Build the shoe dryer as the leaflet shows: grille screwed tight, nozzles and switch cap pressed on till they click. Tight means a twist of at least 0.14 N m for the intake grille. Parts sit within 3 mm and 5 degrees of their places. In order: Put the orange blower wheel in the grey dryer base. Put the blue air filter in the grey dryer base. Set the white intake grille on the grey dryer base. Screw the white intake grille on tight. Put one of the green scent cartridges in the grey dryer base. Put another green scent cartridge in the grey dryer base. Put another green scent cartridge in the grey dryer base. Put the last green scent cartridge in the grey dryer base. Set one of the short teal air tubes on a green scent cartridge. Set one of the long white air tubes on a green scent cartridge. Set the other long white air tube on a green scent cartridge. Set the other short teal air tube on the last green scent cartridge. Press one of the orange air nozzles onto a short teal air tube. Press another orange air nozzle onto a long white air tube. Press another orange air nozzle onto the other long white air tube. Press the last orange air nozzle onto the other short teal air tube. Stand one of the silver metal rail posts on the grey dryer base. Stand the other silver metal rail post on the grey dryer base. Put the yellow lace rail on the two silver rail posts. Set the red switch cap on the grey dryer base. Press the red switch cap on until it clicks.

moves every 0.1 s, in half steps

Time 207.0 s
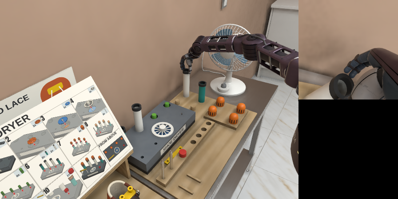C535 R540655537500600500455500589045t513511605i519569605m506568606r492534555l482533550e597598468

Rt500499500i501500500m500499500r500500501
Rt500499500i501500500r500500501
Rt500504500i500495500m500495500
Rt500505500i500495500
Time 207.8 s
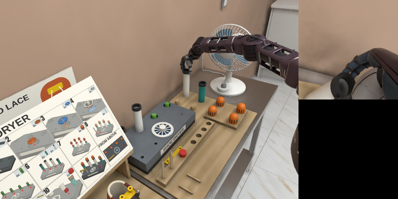C535 R540655536500600500455500589038t513513605i520563606m505563605r492534556l482533550e597598468

Rt501518497i499494499m500493498l501500498
Rt501513498i499495500m500494499
Rt501513498i499493499m500493499r500500498l501501498
Rm500493498r500500498
Rr500500498l500500498
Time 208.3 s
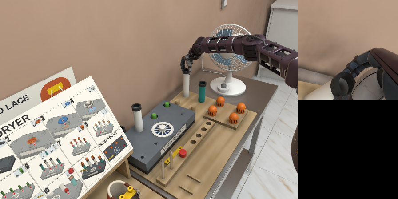C535 R540655536500600500455500589035t513515605i520563605m505563605r492534552l483534547e597598468

R501496496t501514497m500493498r500500498l500500498
R501478496t501515497r500500498
R499458494i499493499r500500498l500500498
R494444487500498500500t501516497m500493498r500501498
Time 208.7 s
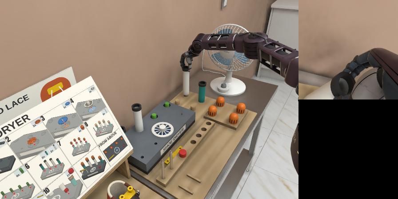C535 R540650536500600500455500589035t513515605i520563605m505563605r492534549l482534544e598596468

R488438473502494500500i499492499m500492498l500501498
R472448447502488502500t502519496i499491498m500491498r500501499l500501499
R456462423503484504500r500501499e529478502
R449470412505482503500
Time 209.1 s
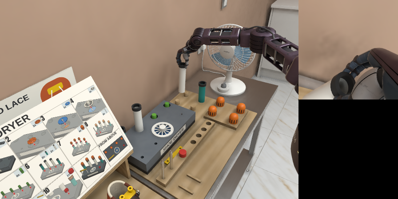C535 R533640524498600503447497585035t513515605i520563605m505562605r492535548l482534543e604591469

R447470411505482503500
R447472411503482504500
R447472411503480504500
R447474411503480504500r499501499l500501500
